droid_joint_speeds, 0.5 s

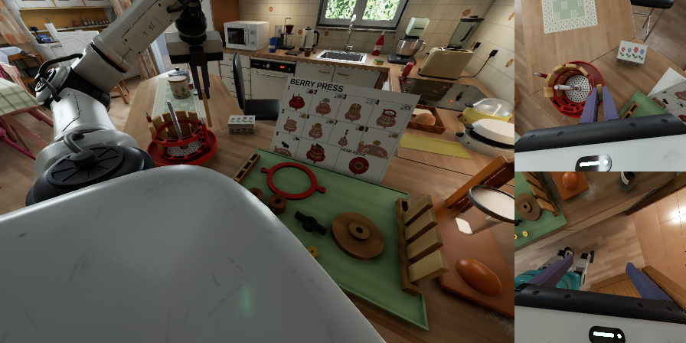R joints -12 130 47 106 137 -102 43, 330 -280 347, 0 0 -100, 0 -100 0, 128. L joints 87 102 -55 101 -106 116 68, 277 652 256, 8 35 -93, 98 -22 0, 11. Torso joints 399. Base. Head 58 44. Camera 114 70 472, 38 61 -69, 85 -53 0

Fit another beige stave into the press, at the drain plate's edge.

[0.00, 0.00, 0.00, 0.00, 0.00, 0.00, 0.00, 0.00, -0.52, 0.08, 0.56, -0.29, 0.00, -0.01, -0.21, 1.00, 0.001, 0.000, 0.000, 0.000, 0.00, 0.00]
